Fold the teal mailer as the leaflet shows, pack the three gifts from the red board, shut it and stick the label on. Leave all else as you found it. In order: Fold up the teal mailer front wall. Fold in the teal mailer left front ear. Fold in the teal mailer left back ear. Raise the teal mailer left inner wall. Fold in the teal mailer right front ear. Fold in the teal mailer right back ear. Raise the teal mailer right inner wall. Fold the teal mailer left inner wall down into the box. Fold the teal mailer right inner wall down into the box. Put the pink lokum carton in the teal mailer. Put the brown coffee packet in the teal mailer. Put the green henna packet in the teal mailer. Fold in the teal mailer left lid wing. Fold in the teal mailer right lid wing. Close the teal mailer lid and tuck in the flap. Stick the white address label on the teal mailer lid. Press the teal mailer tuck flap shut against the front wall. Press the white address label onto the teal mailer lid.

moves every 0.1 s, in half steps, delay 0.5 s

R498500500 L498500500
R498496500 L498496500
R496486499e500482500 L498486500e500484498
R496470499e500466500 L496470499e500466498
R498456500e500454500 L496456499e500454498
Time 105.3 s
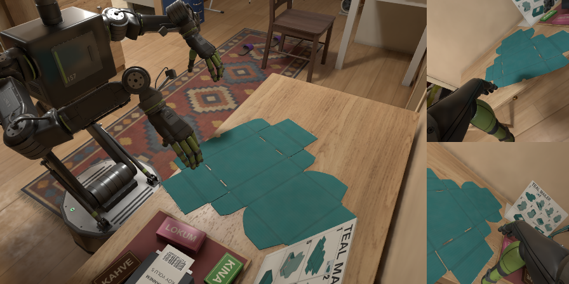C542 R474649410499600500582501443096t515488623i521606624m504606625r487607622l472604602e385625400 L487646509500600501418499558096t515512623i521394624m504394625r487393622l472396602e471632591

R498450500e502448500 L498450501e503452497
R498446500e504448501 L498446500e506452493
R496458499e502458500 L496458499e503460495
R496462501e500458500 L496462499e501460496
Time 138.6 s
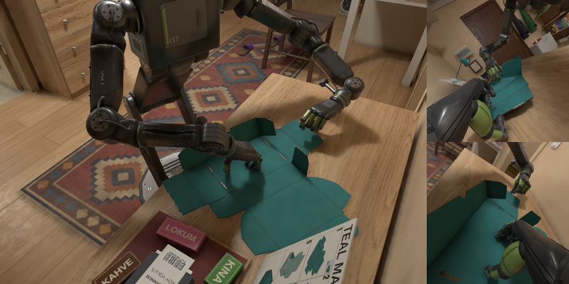C542 R515685428497600505587500550066t515504624i521579625m503590624r488590622l472592608e421636426 L577683468457585471571552548027t516481606i516422607m506456574r490460566l478461559e579628552

L460472479494500509500t499500500
L455484476
L451502473500502502500t499501501
L455508474500500498500
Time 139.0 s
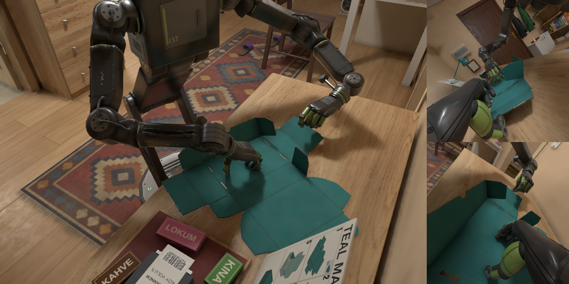C542 R515685428497600505587500550066t515504624i521579625m503591624r488590622l472592608e421636426 L575679467460587473573549548027t516481606i516422607m506456574r490460566l478461559e581624553

L455496476501500496500t500501500
L455482476503500497500t500501500
L455472476503500497500
L451472475502500499500r500501501
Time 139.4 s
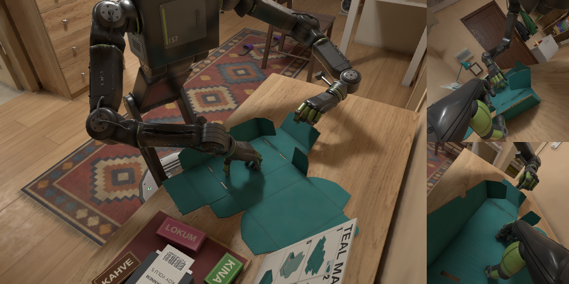C542 R515685428497600505587500550066t515504624i521580625m503591624r488590622l472592608e422636426 L568673463456585471571553547027t516481606i516422607m506456574r490460566l478461559e581624554

L447476472502502499500t500497499e500496459
L447480472504502499500
L447484472504500499500t500496499r500501502
L453488475l501501503
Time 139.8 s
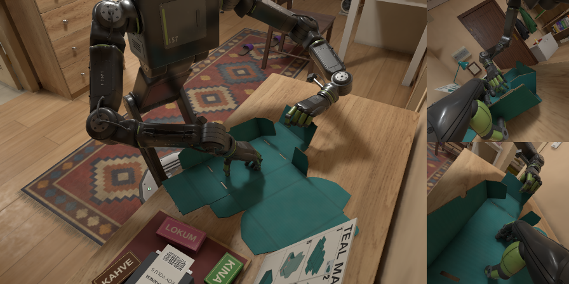C542 R515685428497600505587500550066t515504624i521579625m503590624r488590622l472592608e422635426 L561671458459587472572550548031t515485607i516422607m506456574r490459565l478460559e580624552

L469494486501500502500l501501503
L490496498t501497499l501501503
L519494515l501501503
L540490529t501497498r500501500
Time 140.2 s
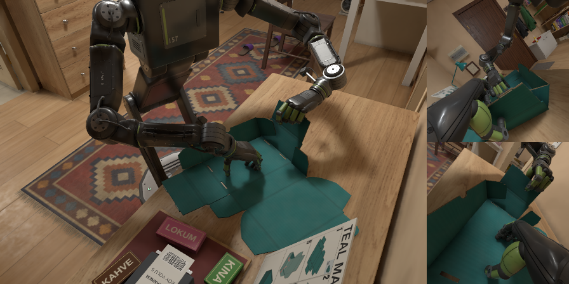C542 R515685428497600505587500550065t515505624i521579625m503590624r488590622l472592608e422636426 L552664453462589473574546548031t516485607i516422607m506456574r490459565l478460557e582621550

L549480533
L550472531r500501499l500500499e507482498
L546466528r500500499
L537466524
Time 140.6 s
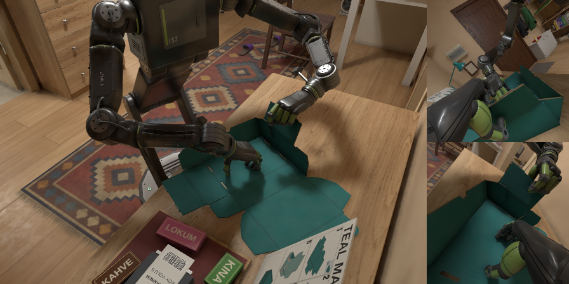C542 R515685428497600505587500550065t515505624i521580625m503591624r488590622l472592608e422635426 L546662449463589475575545549030t516484608i516422607m506456574r490459567l479461559e582621547

L521478516t499501500l500499499
Lt499502501
hold
hold
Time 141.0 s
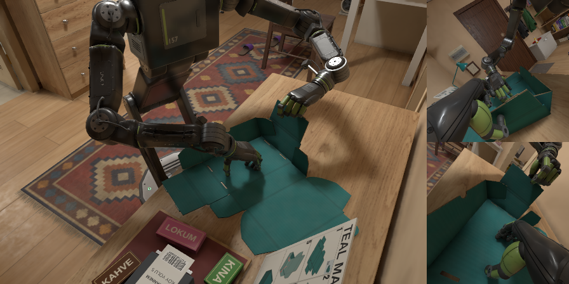C542 R515685428497600505587500550065t515505624i521580625m503591624r488590622l472592608e422635426 L555658455462589474574546549027t517482606i516422607m506456574r490460567l479462561e583618552

hold
hold
L502502500
hold
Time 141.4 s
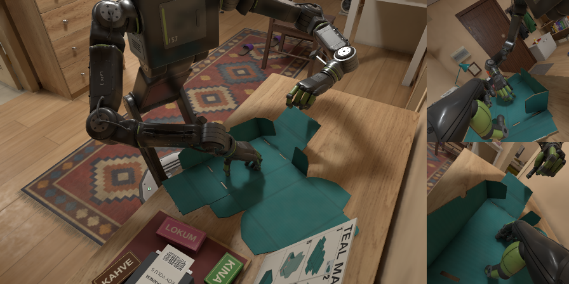C542 R515685428497600505587500550065t515505624i521580625m503591624r488590622l472592608e422635426 L561653458462589474574546549028t516482606i516422607m506456574r490460566l479461560e584615555

hold
hold
Lt500501501i500499503m500500501
Lt502505508i500493510m499499511
Lt502514515i502483516m499487533
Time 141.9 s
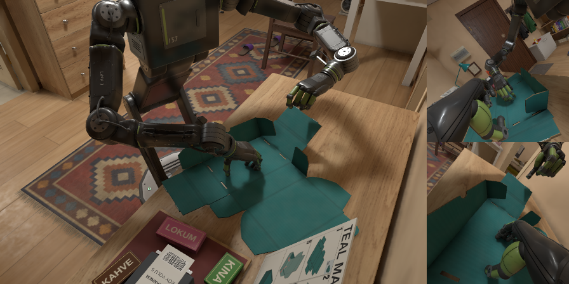C542 R515685428497600505587500550065t515505624i521580625m503591624r488590622l472592608e422635426 L561653458462589475574546549029t516483607i516422607m506456574r490460566l479461560e584615555

Lt500522515i505476513m499456547
Lt496523508i507482507m501443538
Lt499514502i503494502m501452517
Lt499506500i503498500m501475502
Lt500502499m501490499
hold
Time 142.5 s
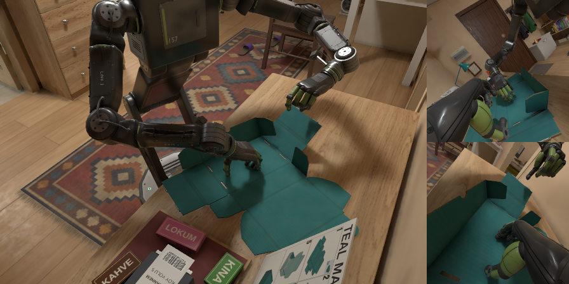C542 R515685428497600505587500550065t515505624i521580625m503591624r488590622l472592608e422635426 L561653458462589475574546549040t517489615i516414618m505455588r490460566l479461560e584615555

R488514507 L474500489507498487500t500487502i501512501m500511500
R484476506 L430496468517496467500t500485502i501512501m500512500
R471448501499510504500t500499500i500508500m501497501 L395494452523494452500i500512500m500512500
R450434487497532495500i500502500 L383496447524492446500i500502499e500458380
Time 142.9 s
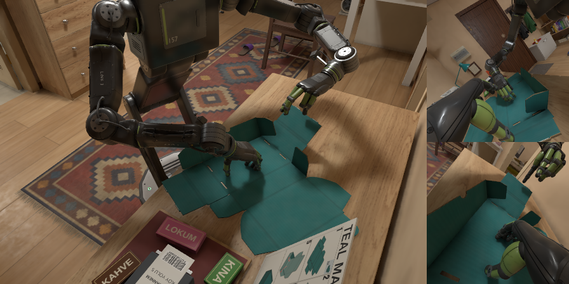C542 R515685428497600505587500550065t515505624i521580625m503591624r488590622l472592608e422635426 L561653458462589475574546549096t516511623i522397625m506397626r490460566l479461560e584615555

R425454485496546493500 L398522455520492454500t500497500i500503500m500505500e490470380
R413476486496550491500 L427562469513494466500t500490498i500511500m500512500
R407492484497552489500 L459596483509496480500t500501498i500502500m500502500
R407498484499552489500 L482612491
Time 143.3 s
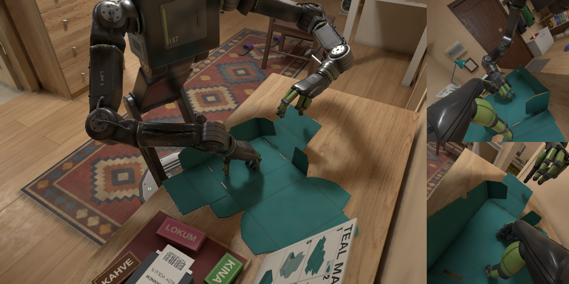C542 R513684429494600505586503550071t515505624i521587626m503594625r488590622l472592608e421635425 L556653455472594480578535553084t515503624i524405626m506403626r490460566l479461560e585613552

R406500486498550491500 L492608498500498498500
R404498488496550491500 L497590503
R423498493498538491500 L499562506
R461500498499518496500 L499536506
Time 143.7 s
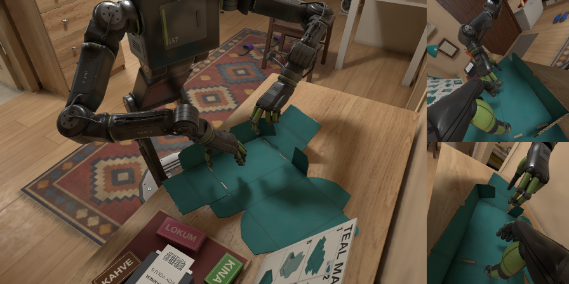C542 R500673425500600503597499523070t515505624i521589626m504590625r488590622l472592608e401631425 L536659446505600494581500558067t515493625i524412626m506412626r490460566l479461560e584606532

L499522506e491510485
L498520508
L498524510
L497530512
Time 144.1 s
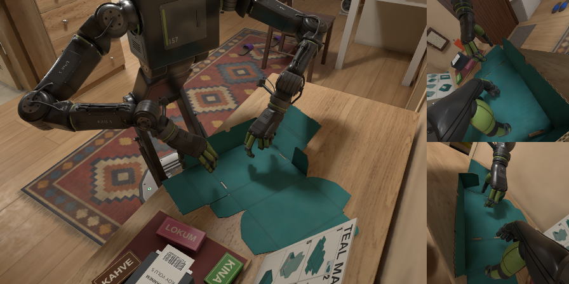C542 R480672421509600499598491485070t515504624i521589626m504590625r488590622l472592608e375624434 L534680444509600496580495560070t515496625i524411625m506411625r490460566l479461560e580616528

L499532512
L501532513i501496501
Li502496501
Li502495501
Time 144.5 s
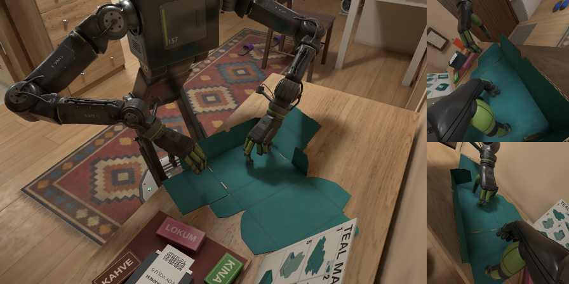C542 R476672421511599498597489477070t515504624i521589626m504590625r488590622l472592608e370620436 L533685444508600495580497560069t515496625i523412625m506411625r490460566l479461560e579618528

Li503495501
Li503494501
hold
R497504503 Li503493501
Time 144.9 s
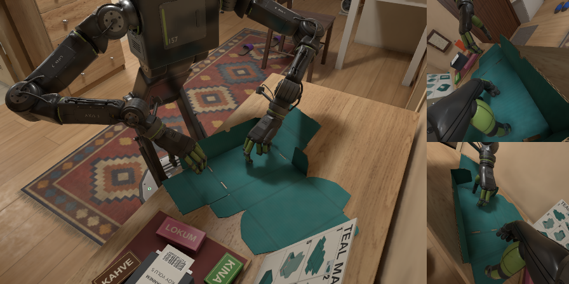C542 R476672421511599498597489477070t515504624i521589626m504590625r488590622l472592608e370621436 L533685444506600493580500560069t515496625i522413625m506410625r490460566l479461560e579619529

hold
hold
R498504501 Li502492500
Li502492499
hold
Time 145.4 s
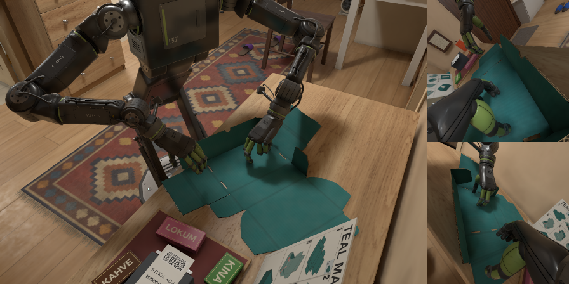C542 R476672421510599498597489477070t515504624i521589626m504590625r488590622l472592608e370621436 L533685444505600493580500560069t515496625i523413626m506410625r490460566l479461560e579619529

Rt500498500i500502500m500494499r500498500 Li503492499
Rt500493500i498508500m501475490r500484497l501492502 Li503492499
Rt500488500i496512500m501461472r501462482l504468499 Li503491499
Rt500486499i495511499m502463458r502454458l507448478
Rt500490498i498508498m499481465r502469452l505457455 L495532511
Rm500492481r501488468l502481457
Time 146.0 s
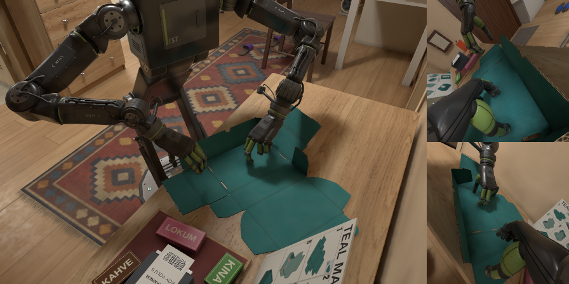C542 R476672421510599498597489477070t515504624i521589626m504589625r488590622l472592608e370621436 L533685444505600493580500560070t515496625i524412626m506410625r490460566l479461560e579619530

Ri498502499m501499495l500499475
Ri498503499m501499494l500503492 Li502490500
Rr500500498l500501496
hold
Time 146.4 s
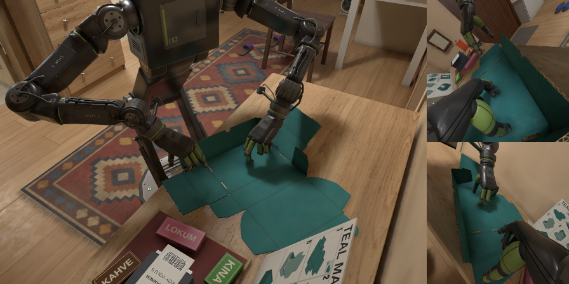C542 R475672421510599498597489477069t515491624i518602625m505547590r489545592l478547598e370621436 L533685444506600493580500560070t515496625i524412625m506410625r490460566l479461560e579619530

Rr501500498
Rr501500498l501500499
Rr500500498 Li503489499
Rr500500498
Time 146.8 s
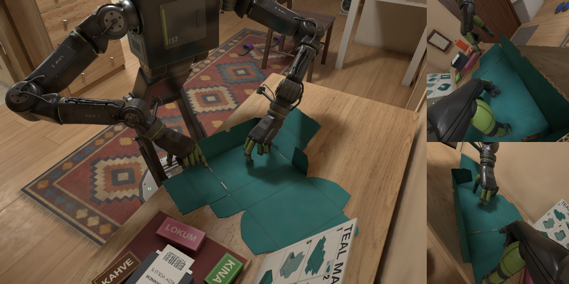C542 R475672421510599498597489477071t515488623i515604624m506544577r490540571l479539562e370621436 L533685444506600493580500560070t515496625i524412625m506410625r490460566l479461560e579619529

hold
hold
Lt499500499i503489499
Li503488499
hold
hold
Lt500500501
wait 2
Lt501500500i503488499
hold
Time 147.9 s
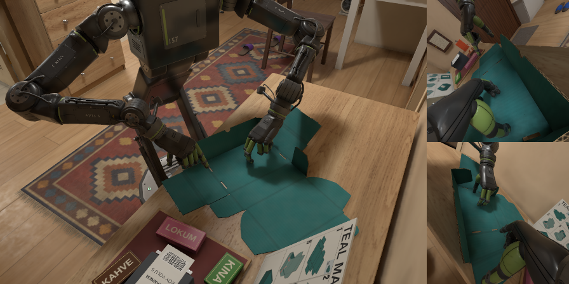C542 R476672421510599498597489477072t515488623i515605624m506544574r490540567l479539560e370621436 L534685444505600493580500560070t514496624i524411625m506410625r490460566l479461560e579619530

hold
hold
Li503487499
hold
hold
Li502487499
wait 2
R486512515500510498500t500514502i500493502
R476520531499516498500t500516501i500489502
R470524538497518495500i500488501
R472522538497520495500t500505500i500490498e488512522 Li503487499
R479522540499520496500t500502499i500497499
R490522539499518496500t500503499i500499500
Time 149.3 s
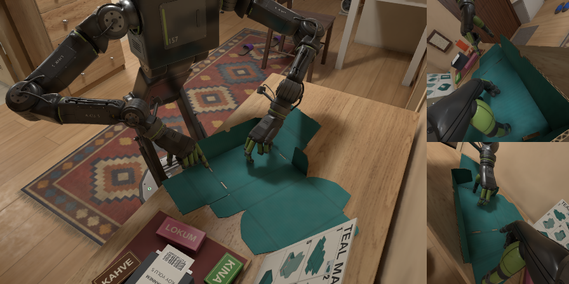C542 R476672421510599498597489477072t515488623i515605624m506544574r490540567l479539560e370621436 L534685445505600493580500560070t515496624i524411625m506410625r490460566l479461560e579619530

R510518535499518496500t499501500i500499500
R525512531497518495500i500498499
R534508529497518495500t499499500
R532504521499518498500 Li503487498
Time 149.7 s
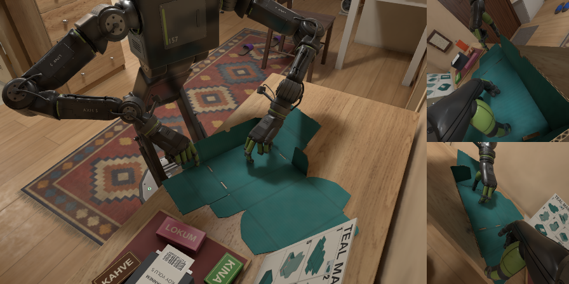C542 R471676428513599495593486465049t515503624i515591625m506544574r490540567l479539560e364621442 L534685445505600493580500560070t515496624i523411626m506410625r490460566l479461560e579619530

R522490493499512498500
R515476465500504500500t501500500
R517476451503500505500
R527480449506500508500
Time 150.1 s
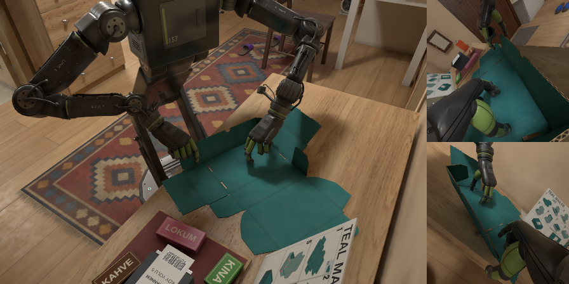C542 R473679436515598492587483453047t514505624i515589624m506544574r490540567l479539560e366631449 L534685445505600492580500560070t515496624i524411626m506410625r490460566l479461560e579619530

R539484454508500510500t497500500
R548488465509500513500
R555488485509500515500 Li503487498
R559488503509500513500t498502499
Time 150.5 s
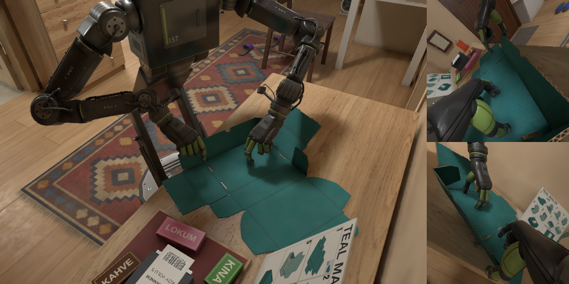C542 R479677435516598490582481446047t514504623i515589624m506544574r490540567l479539560e372639450 L534685445505600492580500560070t515496624i524410626m506410625r490460566l479461560e579619530

R553492520508508510500
R543498532505520505500t501502500 Lt499500500
R533506541501526502500
R521514547500530500500t503501500
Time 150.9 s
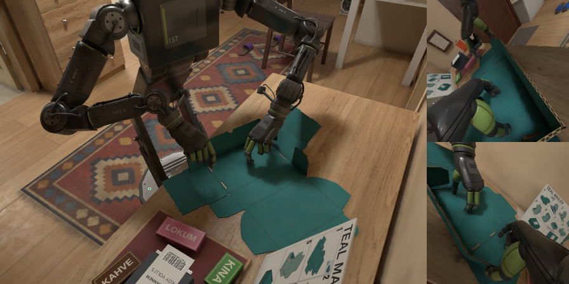C542 R486673425508600495583491445049t513503623i515589624m506544574r490540567l479539560e385641441 L534685445505600493580500560070t515496624i524411626m506410625r490460566l479461560e579619530

R510524548500532500500e551530527
R503530544500530500500t504500500
R499522527500520500500t504499500
R499506506t504499500
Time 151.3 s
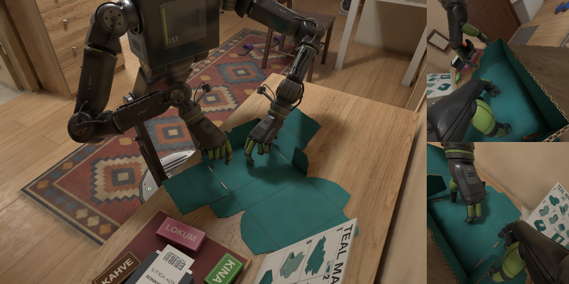C542 R498671428500600500580500439047t510504623i515589624m506544574r490540567l479539560e404647438 L534685445505600493580500560070t515496624i524411625m506410625r490460566l479461560e579619530

R506474483497500497500
R513446472491500494500
R503436497490502491500t502498500 Li502488499
R486442530490502491500t500499500
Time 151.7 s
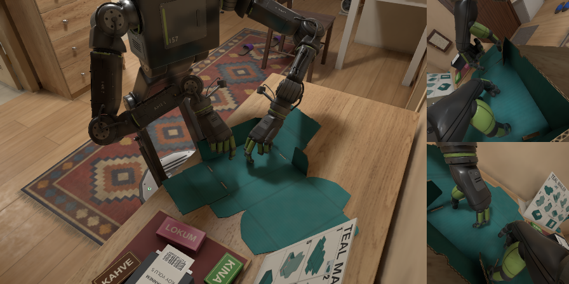C542 R501675438500600500564500423046t512506623i515589624m506544574r490540567l479539560e413654445 L534685445506600493580500560070t515495624i524410625m506410625r490460566l479461560e579619530

R469470556489500493500t499499501
R460504566489502493500e481512518 Lt499501500
R464534559489502493500 Li503489500
R475552541489500493500
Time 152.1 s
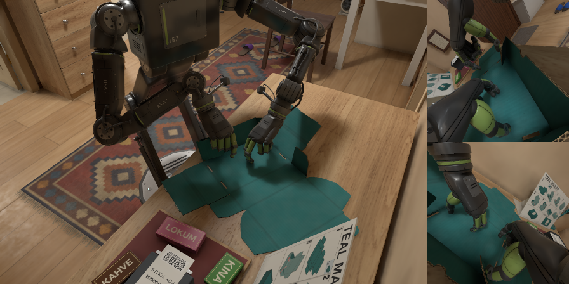C542 R503669436502600497561496421046t516505623i515589624m506544574r490540567l479539560e417654444 L534685445506600493580500560070t515495624i524410625m506410625r490460566l479461560e579619530

R490566514489500493500
R505566487491502494500 Lt501500500
R517532467499502498500 Li503488498
R523490458504500501500e529484466
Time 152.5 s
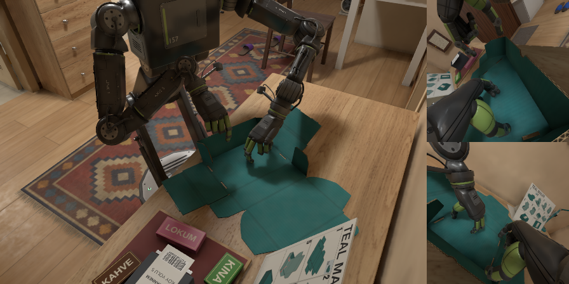C542 R498662446509599489560486421048t515504623i515589624m506544574r490540567l479539560e416655446 L534685445506600493580500560070t515495624i523410625m506410625r490460566l479461560e579619530

R528478454507498504500e541480459
R527484451507500506500t499501499e540482463
R516494469505500503500
R502494490502498500500t499503500
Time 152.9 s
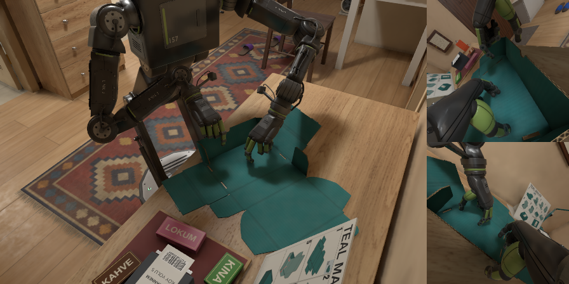C542 R497674449513597482558477422048t515504624i515589624m506544574r490540567l479539560e407658452 L534685445505600492580500560071t514496624i523411626m506410625r490460566l479461560e579619530

R484478513500486500500
R472458522501472502500t500504500 Lt500499500
R474446506503466503500t500503500
R481446479503462505500t500500501i500497496
